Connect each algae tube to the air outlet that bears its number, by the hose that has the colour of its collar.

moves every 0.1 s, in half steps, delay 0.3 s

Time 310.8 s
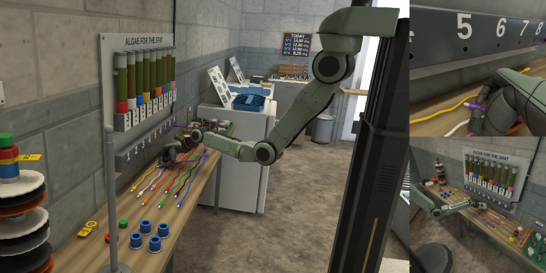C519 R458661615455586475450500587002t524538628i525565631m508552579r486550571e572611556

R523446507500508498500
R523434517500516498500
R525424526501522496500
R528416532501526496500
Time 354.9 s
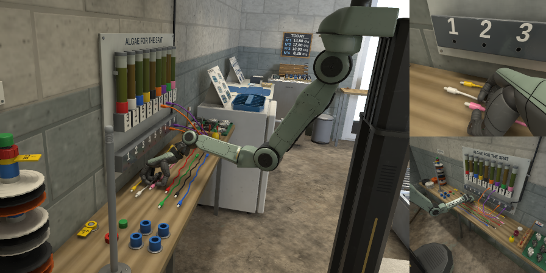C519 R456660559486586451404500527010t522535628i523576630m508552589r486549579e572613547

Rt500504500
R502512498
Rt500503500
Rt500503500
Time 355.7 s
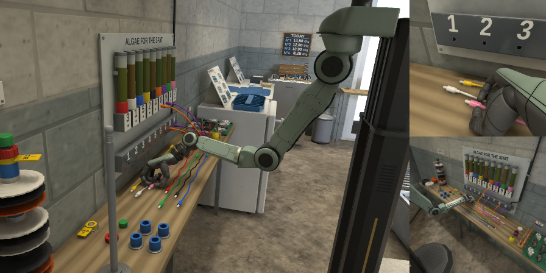C519 R455661560485586451404499527003t522542629i524575629m508552589r486549579e572613547

Rt500503500
Rt500503500
Rt500501498i499499500
Rt501509494i501490497m500500498r500500498
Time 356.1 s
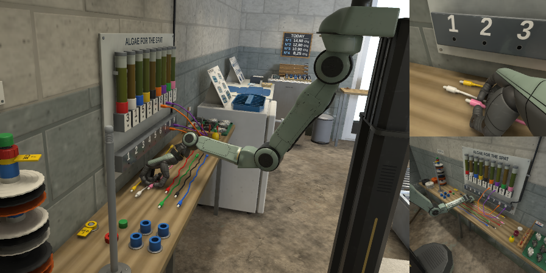C519 R455661560485586451404499527000t522545629i524575629m508552589r486549579e572613547

Rt503518489i503482492m500500496r500500496
Rt503522486i504478488
Rm500500496r500500497
Rm500500496r500500497
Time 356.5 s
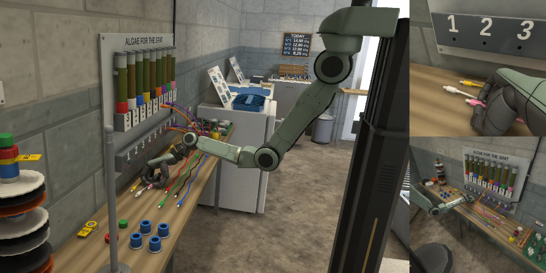C519 R455661560485586451404499527000t523546627i524574629m508552587r486549577e572613547

Rt504522486i503478488m500500496r500500497
Rm500500496r500501497
Rm500500496r500501497
hold
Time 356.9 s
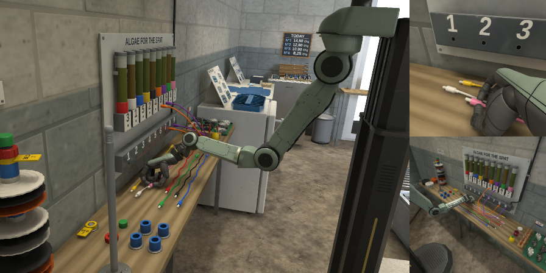C519 R455661560485586451404499527000t522547627i525574629m508552582r486549573e572613547

Rm500501497r500501497
R505510497t503521487i503479488r500501497
R507500495t503517490i502482491m500501498
R509490496t502514492i502485493m500501499r500501498
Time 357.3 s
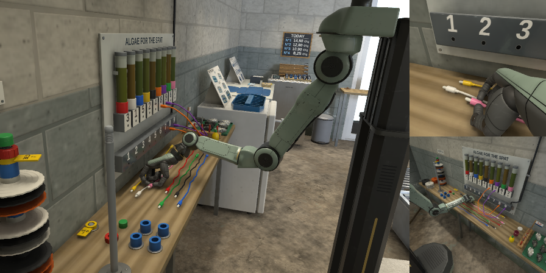C519 R455661560485586451404499527000t522547627i525574629m508552578r486550570e572613547

R507482497498500498500t502512493i503486494r500501499
R504478499t502509495i502489495
R502484500t501505497i501494497m500501499r500501499
Rt500503498i500496498
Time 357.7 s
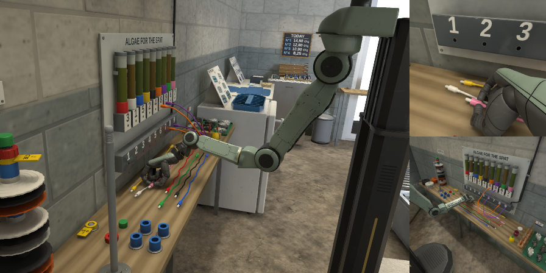C519 R457659559486586451404500527000t522547628i525574630m508554575r486552567e572613547

hold
Rm500499501r500500501
R500498500
R504480499r500499501
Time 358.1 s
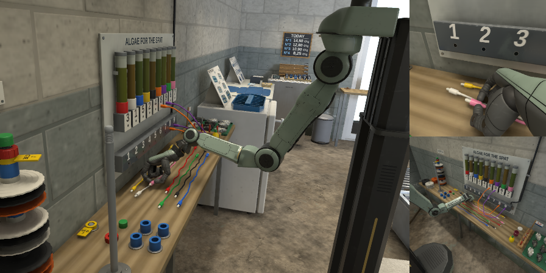C519 R457657559487586451404500527000t522546628i524574630m508555575r486553566e572613547

R507458497
R509448496500500502500
R514444493499500506500t501505498
R521430488496502509500i501495498
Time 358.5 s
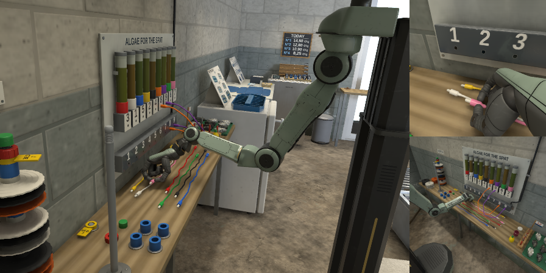C519 R457654559486586450404500527000t522546628i524574630m508554576r486552567e573614547

R528414483495502513500t501506497i501494498
R533406480495502515500t501507496i501493497
R531402480494502517500t501508496i501492497
R524398483495502515500t501509495i501491496
